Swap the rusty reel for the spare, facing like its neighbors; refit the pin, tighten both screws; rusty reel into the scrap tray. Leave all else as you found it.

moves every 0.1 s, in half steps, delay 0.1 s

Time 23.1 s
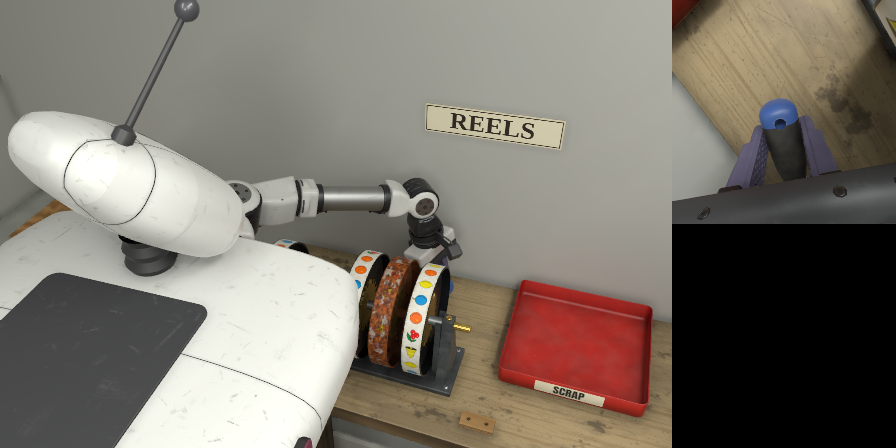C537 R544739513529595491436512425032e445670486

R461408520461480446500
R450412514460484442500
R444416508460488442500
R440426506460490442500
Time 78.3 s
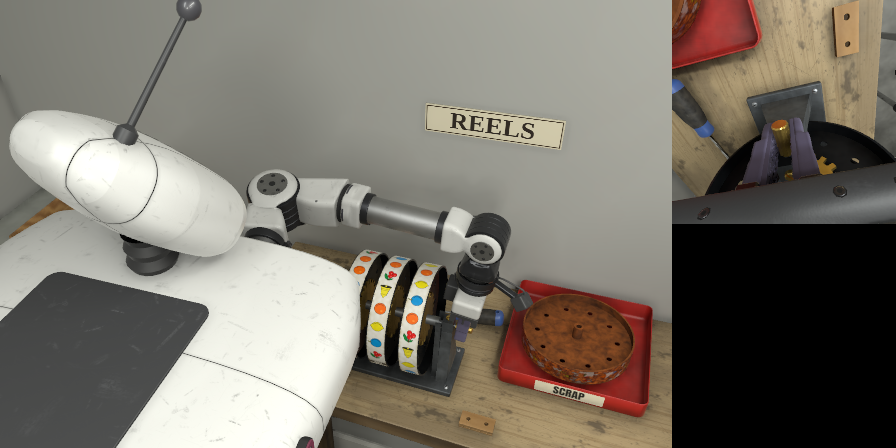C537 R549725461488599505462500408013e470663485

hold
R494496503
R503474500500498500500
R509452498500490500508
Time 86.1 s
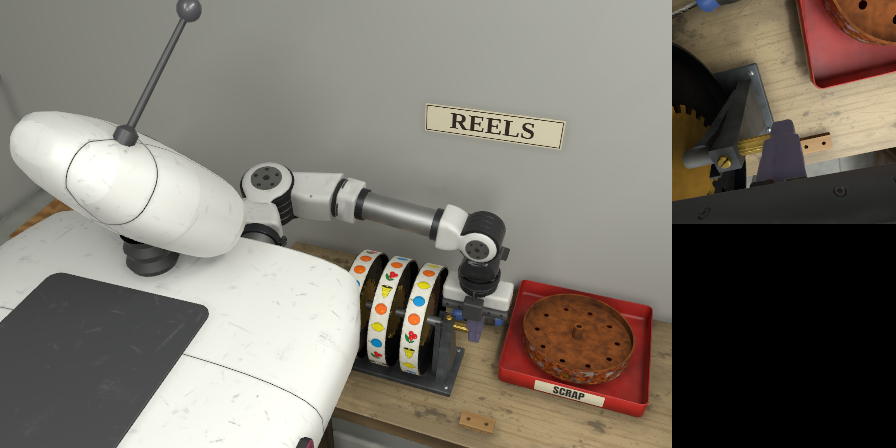C537 R554725459502600500592498462000e467659484

hold
hold
R490500504
R500500500
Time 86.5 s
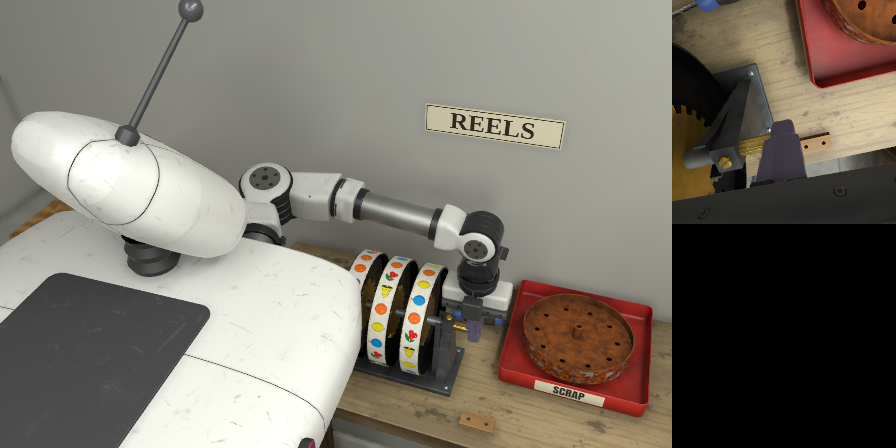C537 R554725459502600499592498462000e467659484

R509494498
R514488495
R516472496499498501500
R510460502499492501540
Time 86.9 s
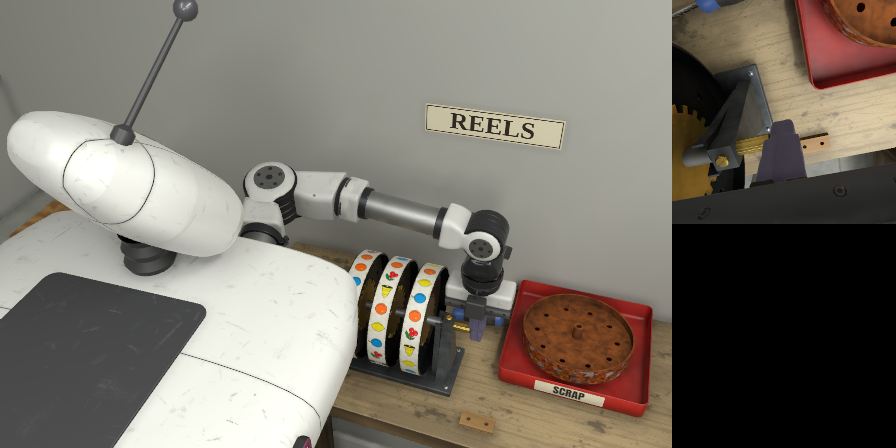C537 R556724458500600500593500463000e470658483

R508458514498474504540
R510468526498454507540
R514480542498428513540
R515492557498406515535
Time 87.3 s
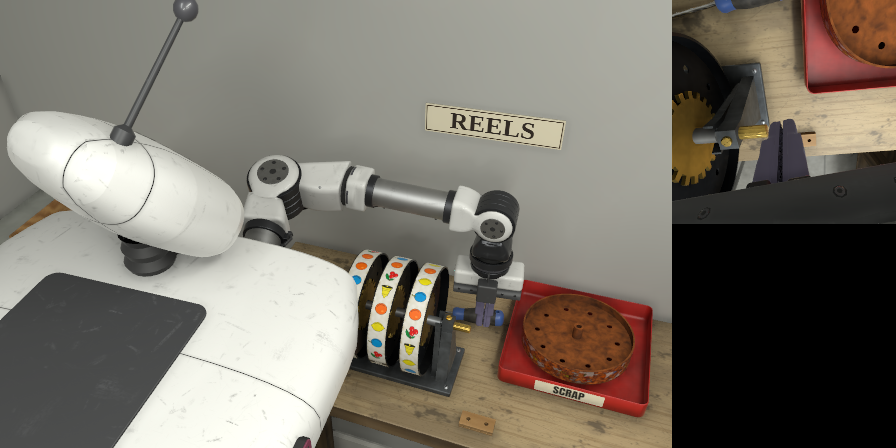C537 R558716462496600498599503487016e474653481

R511508568501400516500
R508524577504404513500
R506536587504406510500
R505544594505410509500
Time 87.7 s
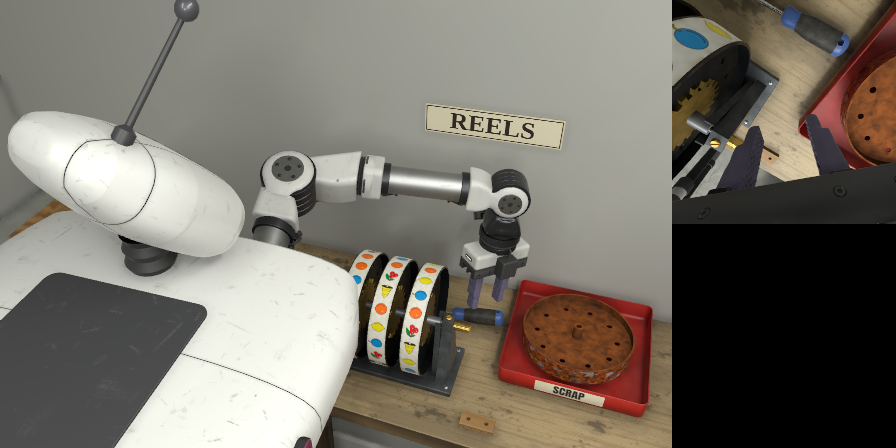C537 R561719477489599493582513556043e478652480

R502546588505422509500
R503540577505434509500
R502530561505448506500
R501522545504462504500
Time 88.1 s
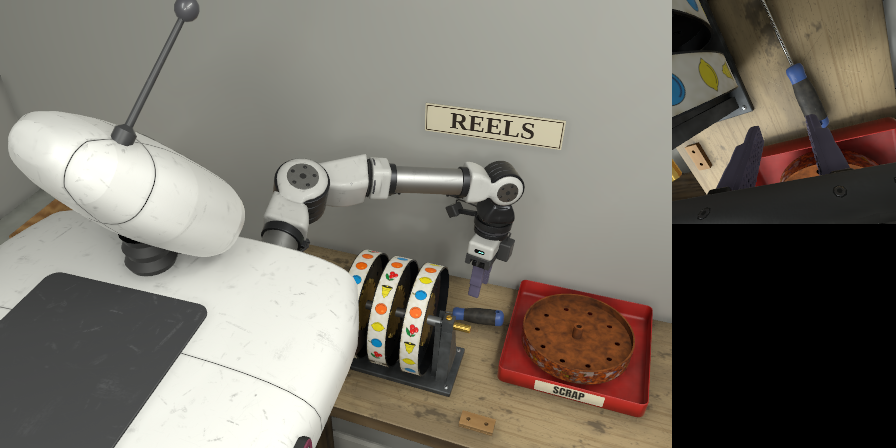C537 R561727495487599489538515591043e483657481

R502512526503480503500
R501504507501494501500
hold
R500500500
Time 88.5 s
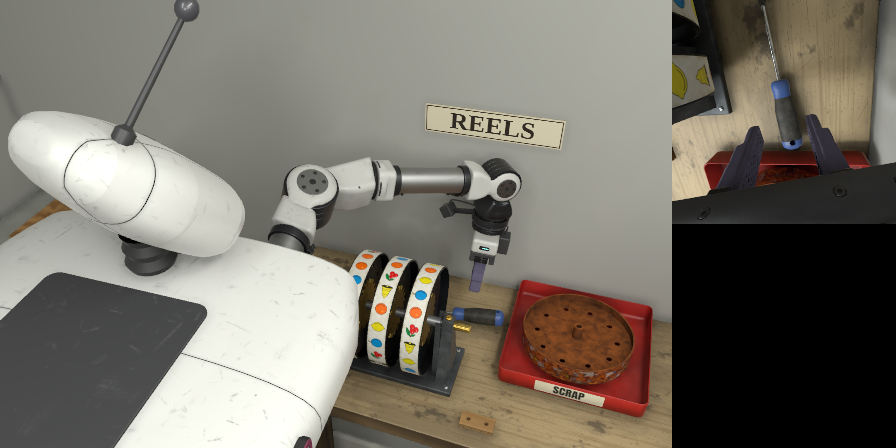C537 R561730500486598489526514596043e484659480

R503504500
R516520494
R529538487
R533556483
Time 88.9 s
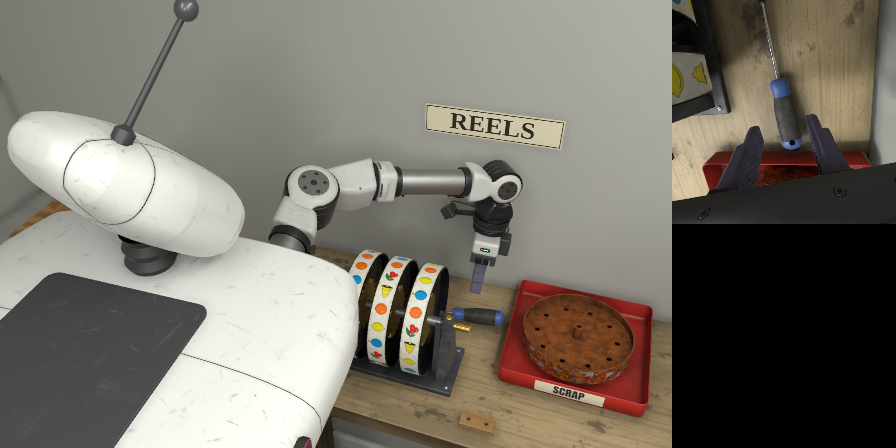C537 R564733499486598489526514596043e487661480

R528566483
R515566486
R505558490
R499544493
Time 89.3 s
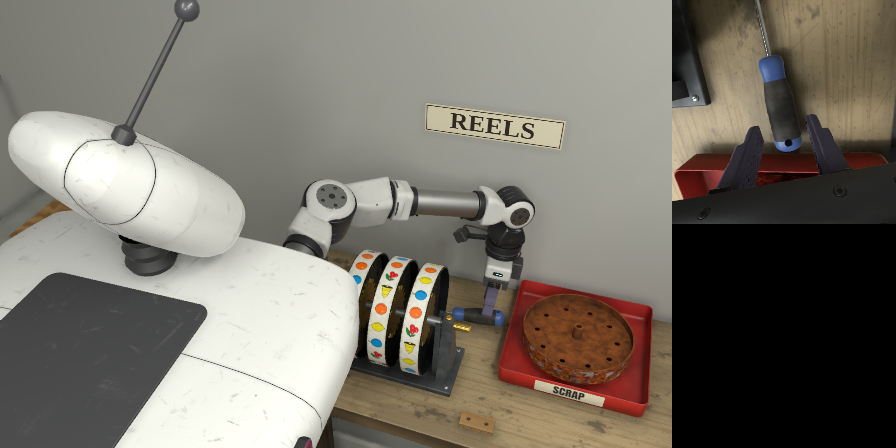C537 R568746496486598489526514596043e492668480

R497532494
R499516499
hold
R500500500
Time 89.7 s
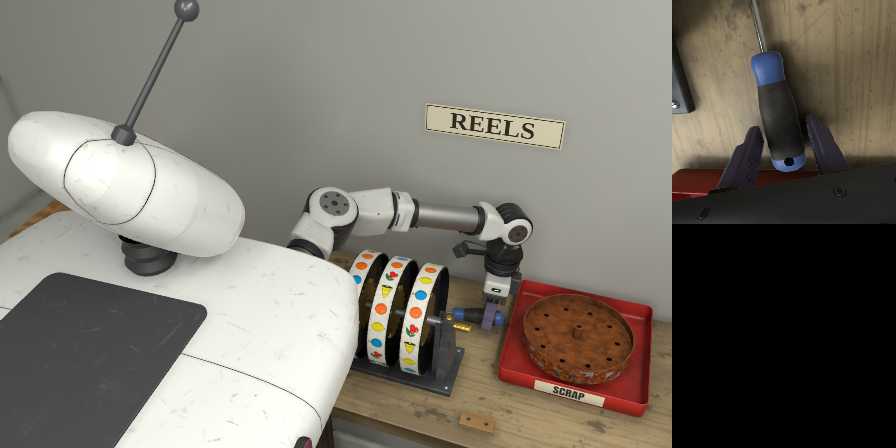C537 R568752495486598489526514596044e492670480

R500500500500500500460
R500500500500500500460
R500500500500500500460
R500500500500500500460
hold
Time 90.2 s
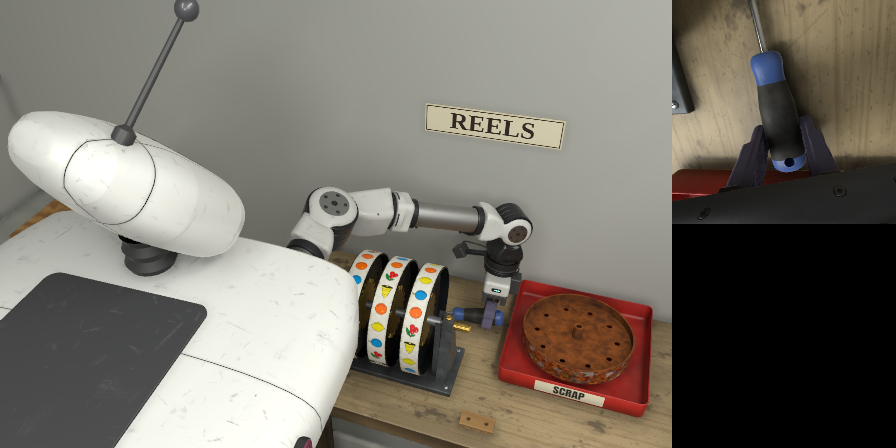C537 R568752495486598489526514596031e492670480

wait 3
R504476502499500493504e483494505
R510450505495500483500e466484510
R511426509489500467500e436484519
R509412510484500453500e411490525
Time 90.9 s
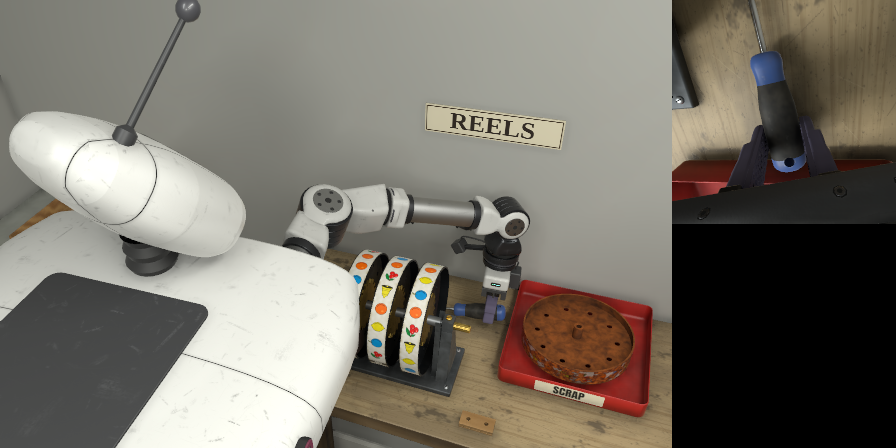C537 R569745495495599487527514595031e484668482

R505406514480502443500e391500524
R502406514480502437500e389520521
R499416514480504434500e392544515
R498426513482504433500e399566509
